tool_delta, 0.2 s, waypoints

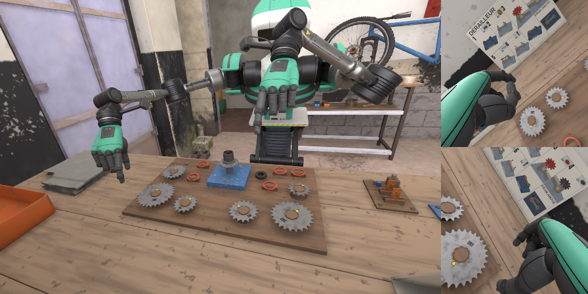R -307 287 493, 0 100 -4, 22 -3 -98, 42, tips 15 5 125, 15 81 126, 6 43 74, -10 40 66, -21 39 60. L 103 159 456, -1 100 0, 43 1 90, 0, tips 33 -78 94, 29 -110 121, 6 -40 64, -10 -38 59, -22 -37 54. Base. Camera 421, -4 43 90, 100 10 0

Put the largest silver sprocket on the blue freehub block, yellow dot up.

R500499510500500500488t500509500i500494500m500500500l500500500 L542498535501501513500t500500500i500500500m500501500r500500501l500500500 B500500500
